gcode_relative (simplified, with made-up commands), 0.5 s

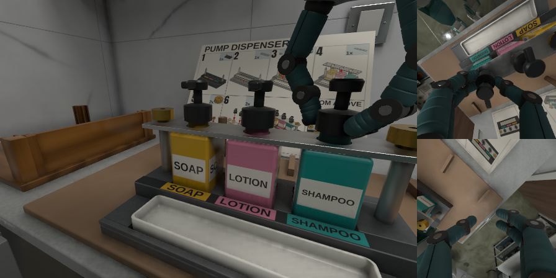R 456 -288 186, 1 0 -100, 41 -91 0, 33, tips 0 -26 145, 12 24 146, -12 24 147. L 370 -94 139, 0 -1 -100, 80 60 0, 24, tips 0 20 145, 12 -20 146, -12 -21 147. Base. Head 4 17. Camera 201 6 166, 95 6 -30, 6 -100 0

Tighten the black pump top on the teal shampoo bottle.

T2 G91 G1 X0.1 Y-2.2 Z-1.4 A0.4 B0.2 C-60.6 S9.1
